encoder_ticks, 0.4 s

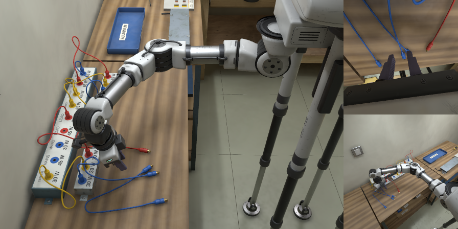R joints 9 87 -87 78 98 -107 57, 704 264 924, -27 -17 -95, 25 -96 10, 28. Torso joints 662. Base. Camera 516 976 1804, 3 -73 -69, -100 -4 -1
2149,3036,1057,2932,3159,831,2699,28,662,0,0,2048

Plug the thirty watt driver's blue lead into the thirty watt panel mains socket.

2072,3080,845,2758,3473,804,2542,28,660,0,0,2048
